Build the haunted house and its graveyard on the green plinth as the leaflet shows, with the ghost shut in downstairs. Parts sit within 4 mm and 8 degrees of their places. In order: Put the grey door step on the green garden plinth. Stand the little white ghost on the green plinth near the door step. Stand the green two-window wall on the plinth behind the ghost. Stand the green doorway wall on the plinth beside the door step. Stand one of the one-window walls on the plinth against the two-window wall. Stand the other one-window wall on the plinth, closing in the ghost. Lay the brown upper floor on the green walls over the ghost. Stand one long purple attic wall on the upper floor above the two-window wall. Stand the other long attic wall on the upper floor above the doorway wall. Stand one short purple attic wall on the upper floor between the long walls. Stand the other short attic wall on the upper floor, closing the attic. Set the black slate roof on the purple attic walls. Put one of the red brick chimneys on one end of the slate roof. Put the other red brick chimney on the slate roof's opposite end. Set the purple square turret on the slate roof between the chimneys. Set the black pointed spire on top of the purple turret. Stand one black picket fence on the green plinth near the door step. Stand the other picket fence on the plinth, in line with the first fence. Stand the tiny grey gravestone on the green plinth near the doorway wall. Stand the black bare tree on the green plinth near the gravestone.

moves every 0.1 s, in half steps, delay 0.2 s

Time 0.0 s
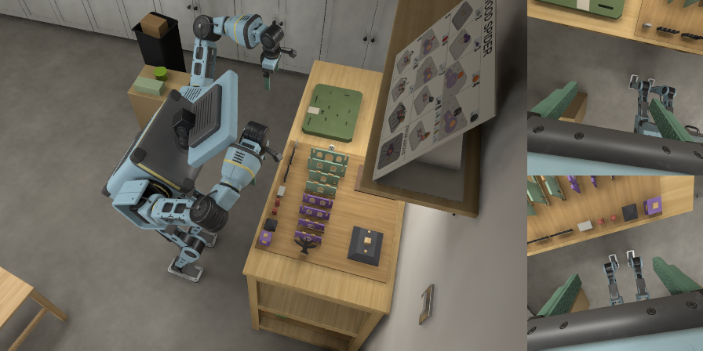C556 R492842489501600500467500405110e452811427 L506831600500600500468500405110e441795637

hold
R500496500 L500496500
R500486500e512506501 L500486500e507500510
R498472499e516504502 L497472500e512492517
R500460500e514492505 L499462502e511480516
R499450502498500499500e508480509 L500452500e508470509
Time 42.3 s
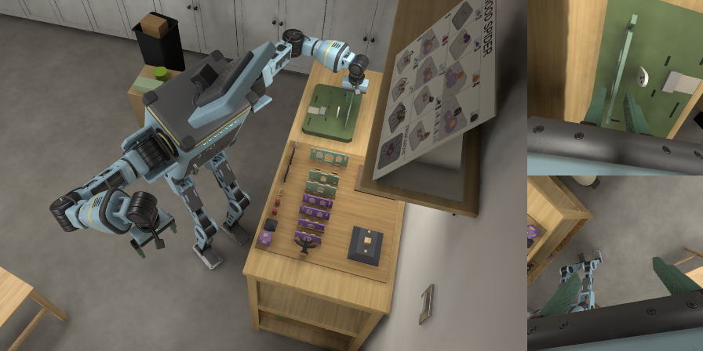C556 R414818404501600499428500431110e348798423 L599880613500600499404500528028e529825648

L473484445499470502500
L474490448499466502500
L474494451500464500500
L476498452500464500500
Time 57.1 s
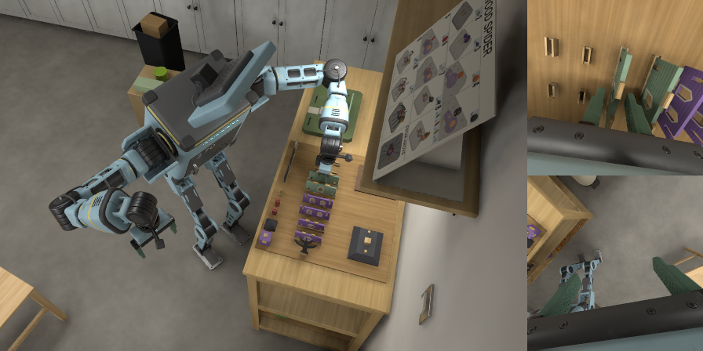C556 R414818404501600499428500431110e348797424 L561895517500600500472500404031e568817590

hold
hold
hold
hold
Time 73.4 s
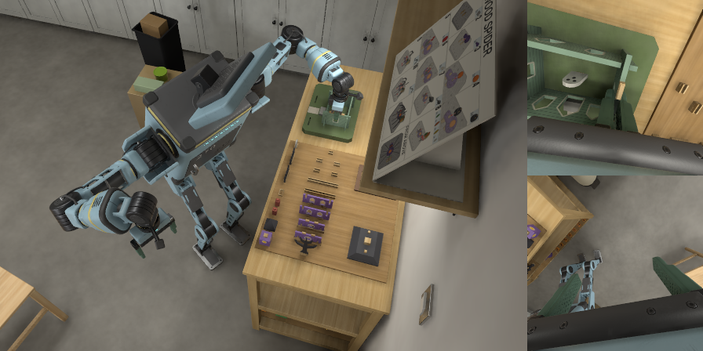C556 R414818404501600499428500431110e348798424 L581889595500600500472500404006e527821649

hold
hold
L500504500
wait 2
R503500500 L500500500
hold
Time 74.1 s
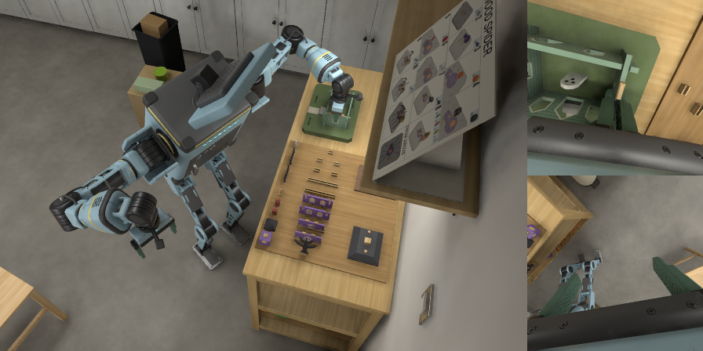C556 R414818404501600499428500431110e348798424 L581890595500600500472500404006e528821649

hold
hold
L500500500500500500522
hold
hold
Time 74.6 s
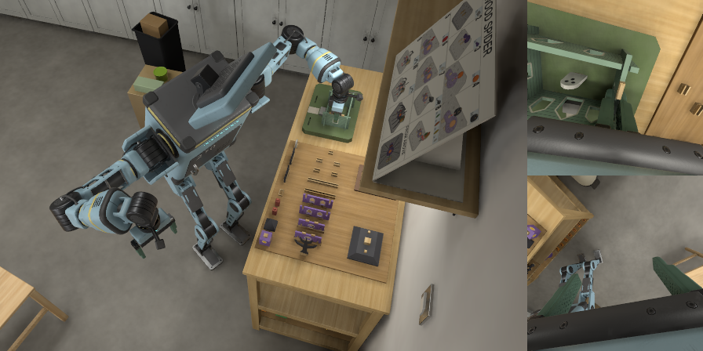C556 R414818404501600499428500431110e348798424 L581890595500600500472500404006e528821649

hold
L500496500
L500486500
L500470500
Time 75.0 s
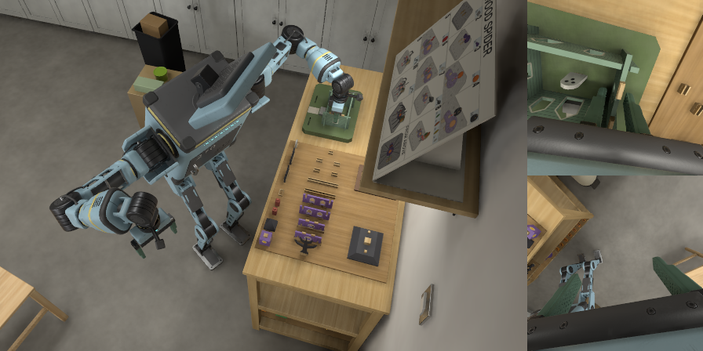C556 R414818404501600499428500431110e348798424 L581890595500600500472500404028e528821649

L500454500
L501446496
L503448490
L506456475502504501500
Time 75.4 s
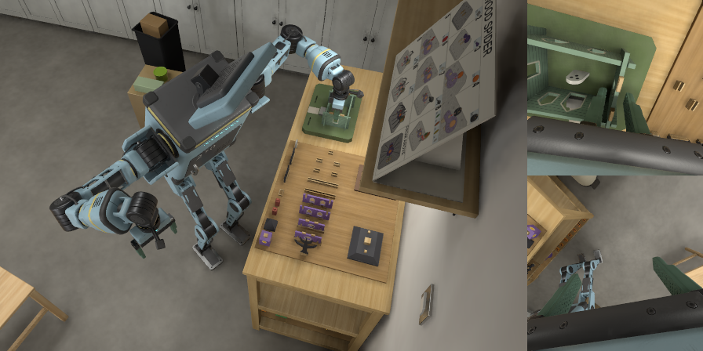C556 R414818404501600499428500431110e348798424 L581884595500600500472500404028e527821650

L511472451502512501500e541502475
L516486435500520500500
L517496430500528500500
L516504432500534500500
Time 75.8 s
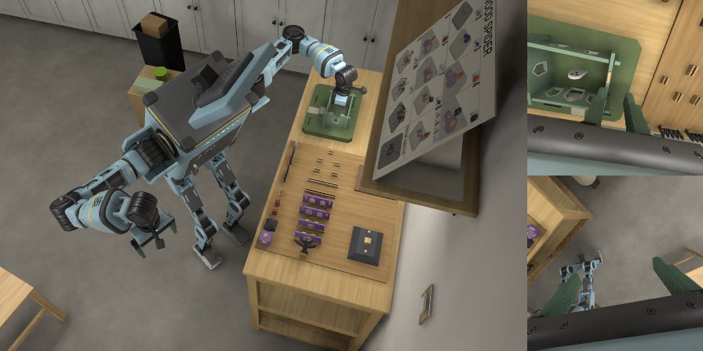C556 R414818404501600499428500431110e348798424 L582874589500600501468500405028e531820647

L514508434500536500500
L515510436500538500500
L515512436500538500500
L515512436500538500500
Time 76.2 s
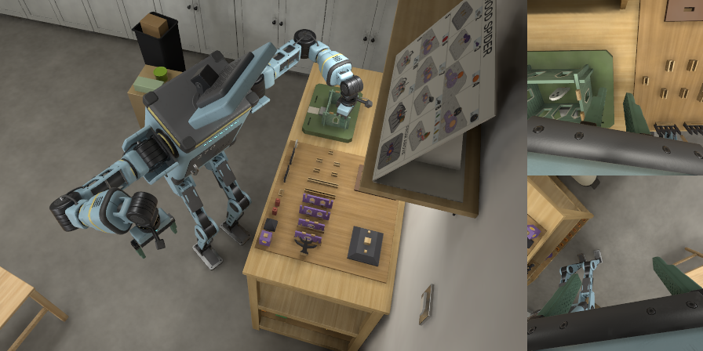C556 R414818404500600499428500431110e348798424 L586874574500600501446501416028e543819638

L515512436498538499500
L516512438498536499522
L518512439500536500500
L521512438500538500500
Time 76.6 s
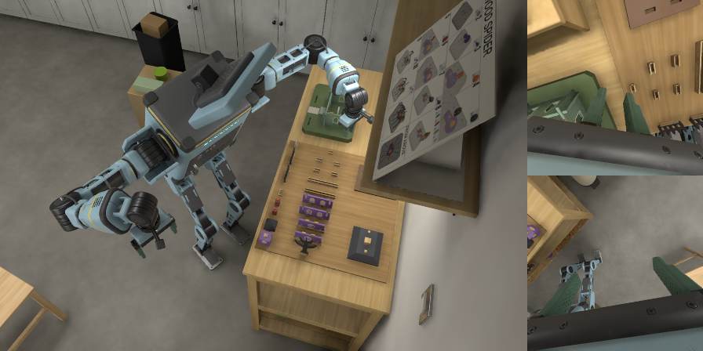C556 R414818404500600499428500431110e348798424 L589877560500600501424500435028e552818628

L524514438498538499500
L525514439498538499500e529494444
L527512440500536500500
L530510443500536500500
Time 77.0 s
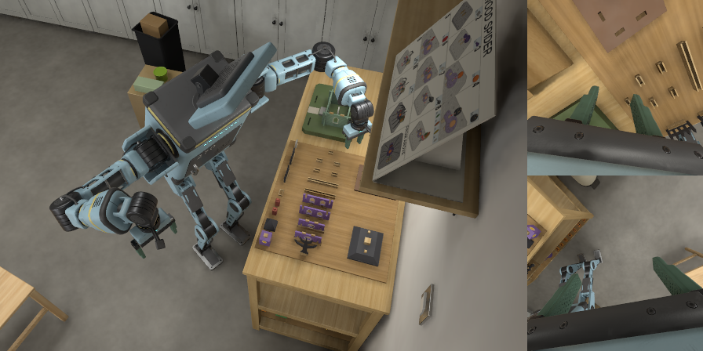C556 R414818404500600499428500431110e348798424 L594880547500600501409500458050e560818616

L533514445498538499500
L541514448498538499500
L545514453500538500500
L549512457500536500500
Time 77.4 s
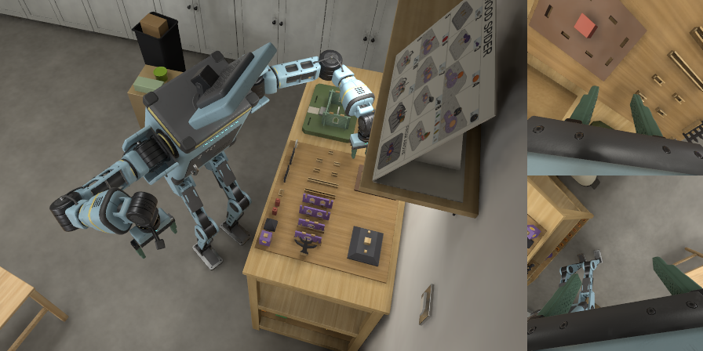C556 R414818404500600499428500431110e348798424 L600882534500600500401500486050e566818602

L554514461498536499500
L555520463498534499500
L554530468500528497500e505512429
L546534472500518497500
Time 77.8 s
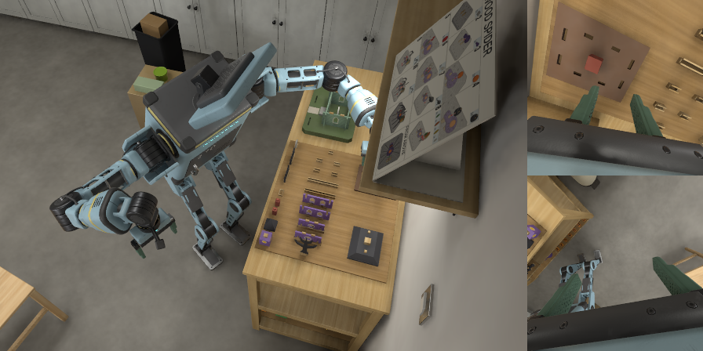C556 R414818404500600499428500431110e348798424 L611885524499600500401499514050e569820588

L528534483
L512530494501502498500
L506514499
hold
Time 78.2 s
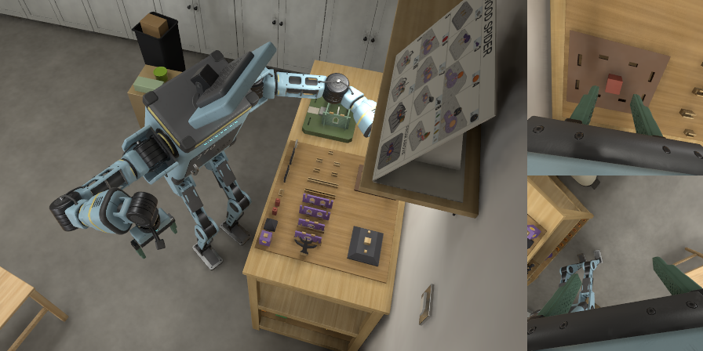C556 R414818404500600499428500431110e348798424 L620892519499600500404499528050e569823575

L500500500
hold
L500504500
L498514499
L497526498
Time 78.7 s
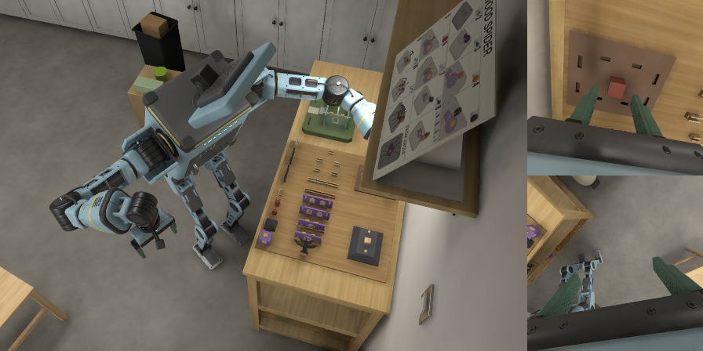C556 R414818404501600499428500431110e348798424 L621894518500600501404500528050e569824574

L497536498
L498540499
L500534500
L499522502
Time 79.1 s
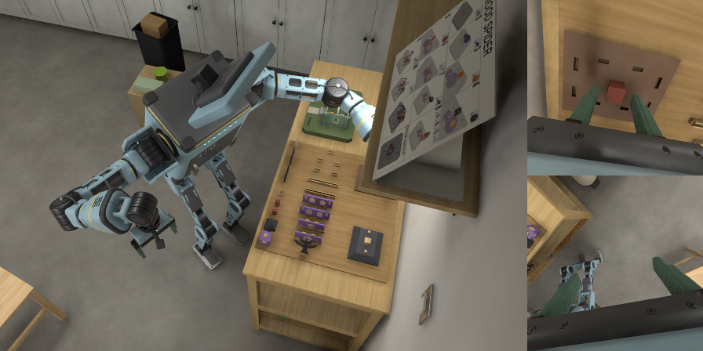C556 R414818404501600499428500431110e348798424 L620899518500600501404500528050e569827573

L500510500
hold
hold
L500500500500500500460
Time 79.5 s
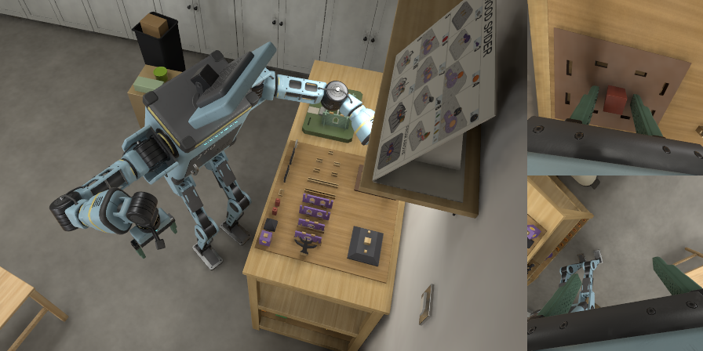C556 R414818404501600499428500431110e348798424 L620904518500600501404500528050e568829571

L500500500500500500460
L500500500500500500460
L500500500500500500465
hold
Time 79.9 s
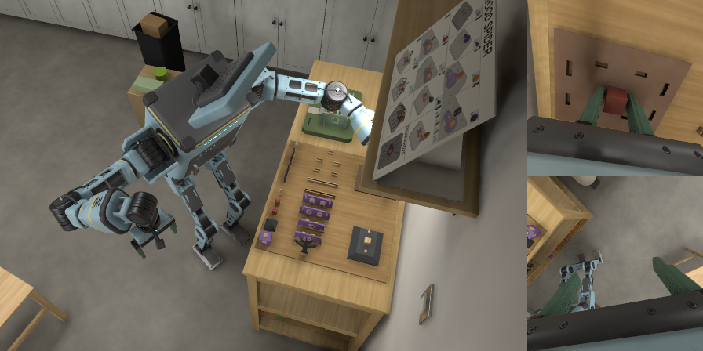C556 R414818404501600499428500431110e348798424 L620904518500600501404500528027e568829571

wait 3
L497484500
L494466501
L486448502e505468526
L470438503500498500500e505462536
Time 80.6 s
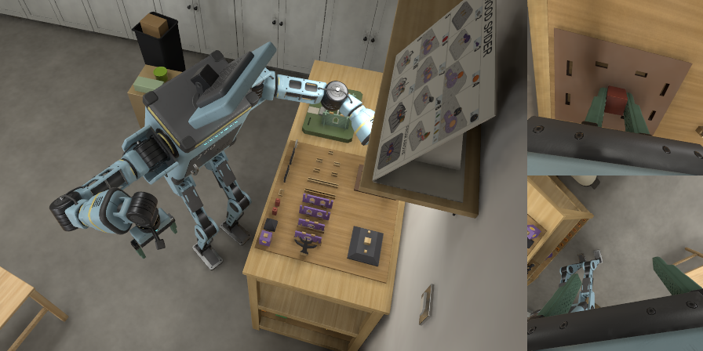C556 R414818404500600499428500431110e348798424 L620904518500600501404500528026e568829572

L449438505499488502500e503464550
L432446504499476502500
L422464507500468500500
L421472506502464501500
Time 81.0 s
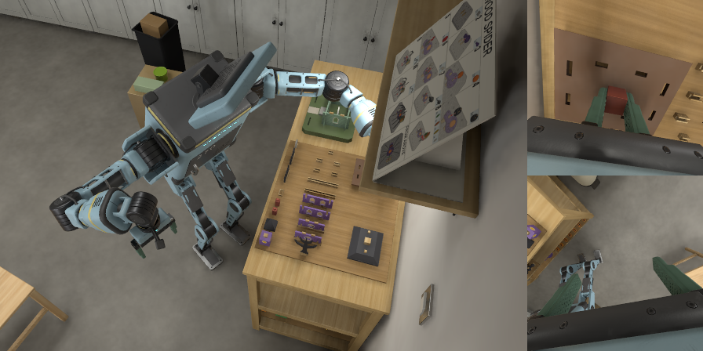C556 R414818404501600499428500431110e348798424 L614891518500600500403500525026e569821580

L421482509500464503500
L422484512500464503500
L423484520499462502500
L427484531499462502500
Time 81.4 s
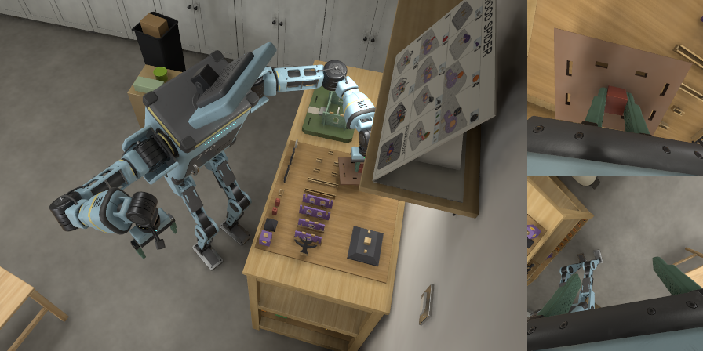C556 R414818404501600499428500431110e348798424 L597885520501600500400501500026e568818591

L438482546500462503500
L450480557502462501500
L463480567502462501500
L475482574502462501500
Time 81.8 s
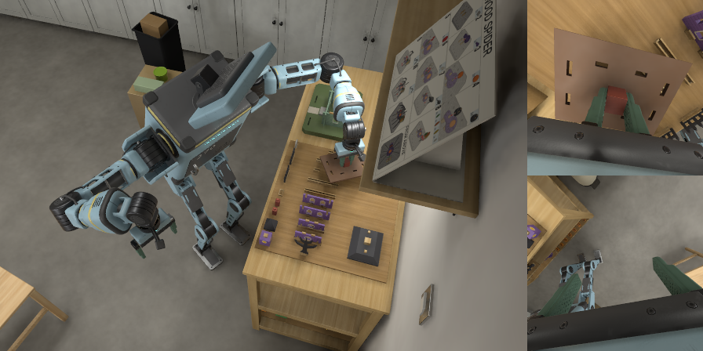C556 R414818404501600499428500431110e348798424 L582882527500600500404500472026e566818602

L486482576499462502500
L496480576499464502500
L503480577502464501500
L507482578502464501500
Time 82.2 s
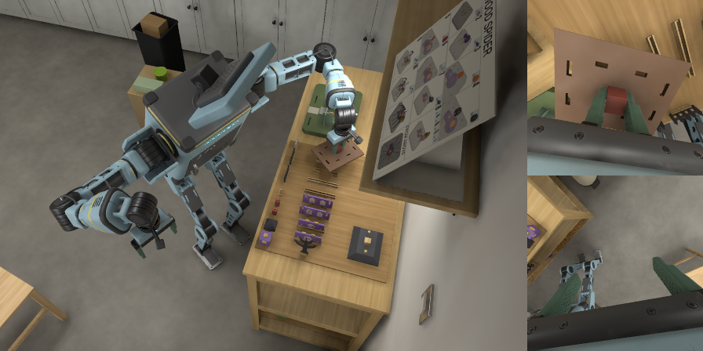C556 R414818404501600499428500431110e348798424 L576878542500600500416500446026e559817617

L509484579500464500500
L509484579501462498500
Re500500500 L509484579503462500500e453512550
L510484577502464501500
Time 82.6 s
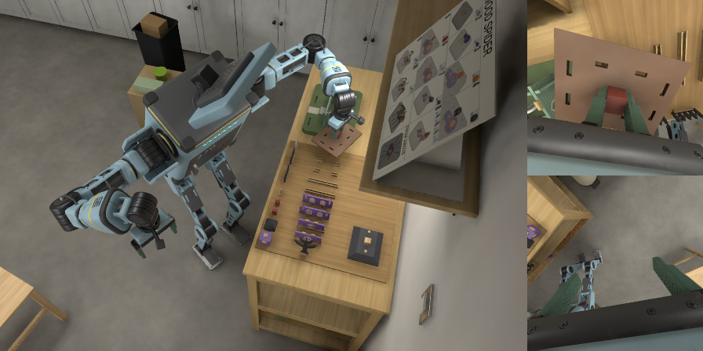C556 R414818404501600499428500431110e348798424 L577874559500600500434500425026e549818632

L510486577500464500500
L508490580500466500500
L509496579500474500500
L509502572500482500500
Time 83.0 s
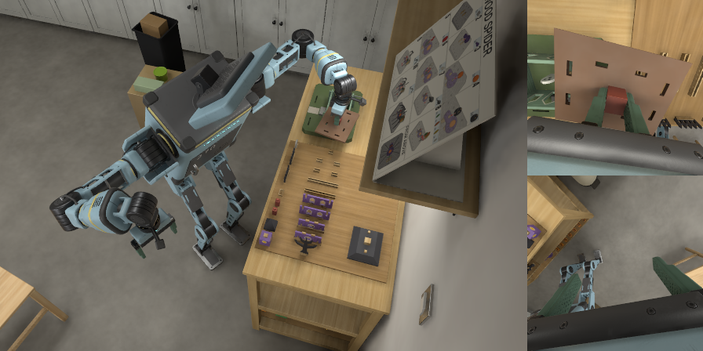C556 R414818404501600499428500431110e348798424 L579870576500600500458500409026e538820642

L506510552e467510521
L503516530
L503512512503498500500
hold
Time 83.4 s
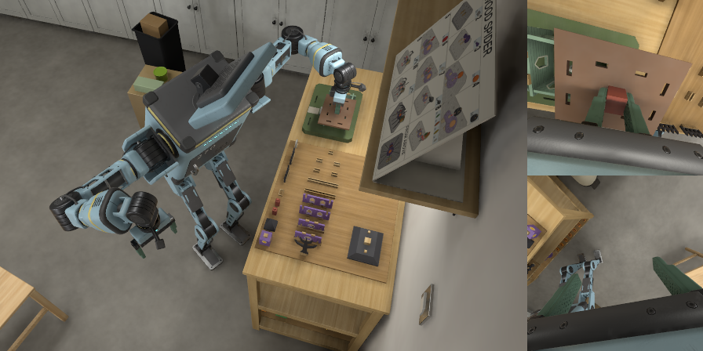C556 R414818404501600499428500431110e348798424 L580871591500600500471500404026e528821649

L498500499500500500500
L498498499
L502498501
L504498511
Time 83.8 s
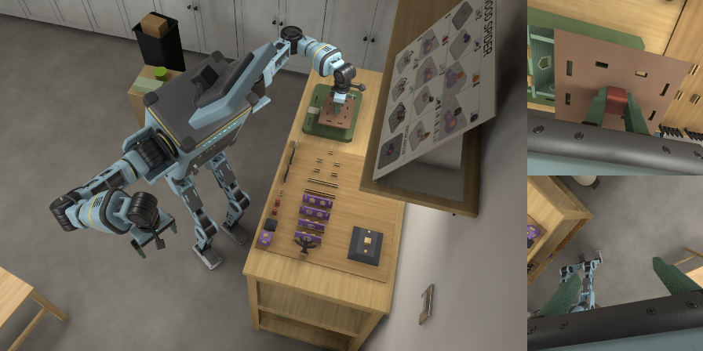C556 R414818404501600499428500431110e348798424 L580873593500600501472501404026e528822649

L507500520
L509500534
L512500544
L515498551
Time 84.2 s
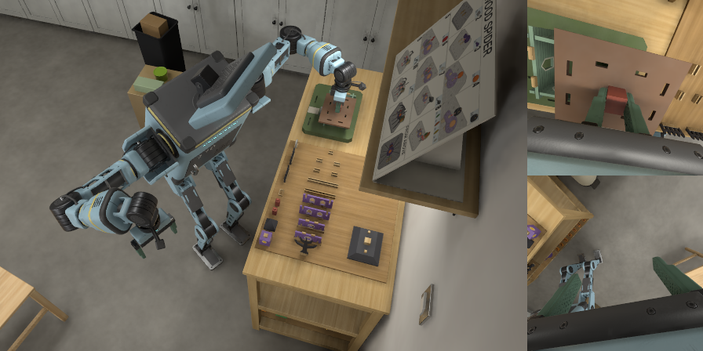C556 R414818404501600499428500431110e348798424 L581873595500600500472500404026e527822650

L516500552e480506510
L515504546e485510506
L514510538
L510514527
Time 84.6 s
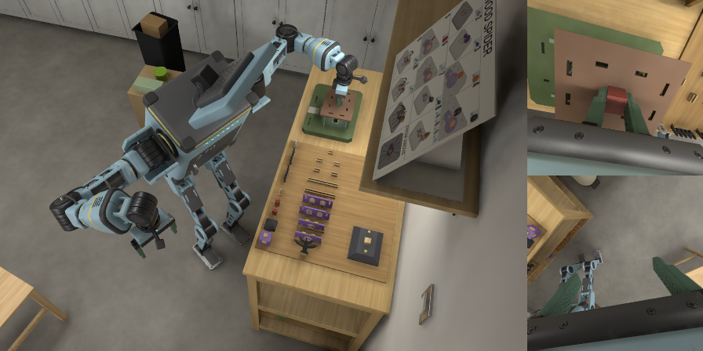C556 R414818404501600499428500431110e348798424 L584873606499600500472500404026e522822652

L504516515
L501516506
L500514500
L500512500
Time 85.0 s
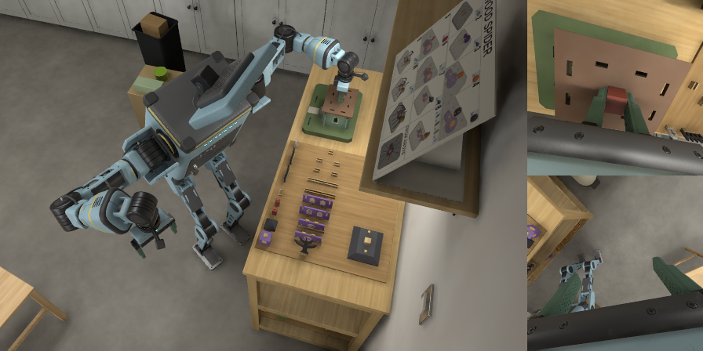C556 R414818404501600499428500431110e348798424 L586876612499600500472500404026e521823653

L498512499
L498512499
L500510500
hold
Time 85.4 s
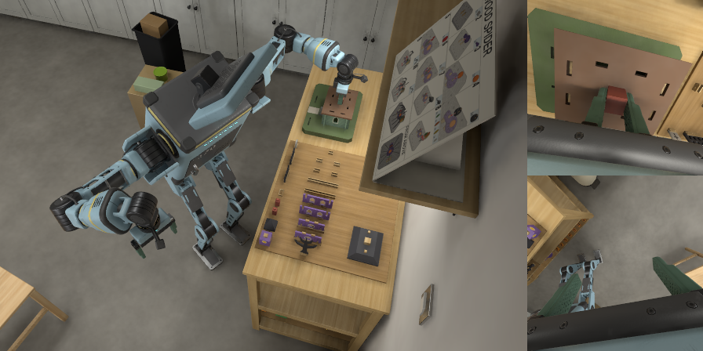C556 R414818404501600499428500431110e348798424 L586879612499600500472500404026e521823653

hold
L500502500
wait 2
R503500500 L500500500
hold
